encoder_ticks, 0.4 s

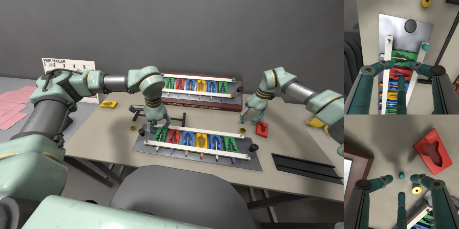R joints 86 40 -89 67 -126 105 -7, 605 -335 57, 0 0 -100, -100 1 0, 45, tips 0 -30 146, 26 15 147, -26 15 146. L joints 90 36 -87 121 -126 113 87, 415 131 110, 0 -1 -100, 77 64 0, 38, tips 0 27 147, 23 -13 147, -23 -14 147. Torso joints 356. Base. Camera 106 12 541, 67 11 -73, 16 -99 0
3028,2507,1035,2806,620,3248,1971,45,0,-30,146,26,15,147,-26,15,146,3074,2457,1063,3419,620,3336,3038,38,0,27,147,23,-13,147,-23,-14,147,356,0,0,2048

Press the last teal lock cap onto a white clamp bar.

3028,2507,1035,2805,620,3248,1971,44,0,-31,146,27,15,147,-26,15,146,3105,2652,1020,3358,641,3307,2797,38,0,27,147,23,-13,147,-23,-14,147,356,0,0,2048
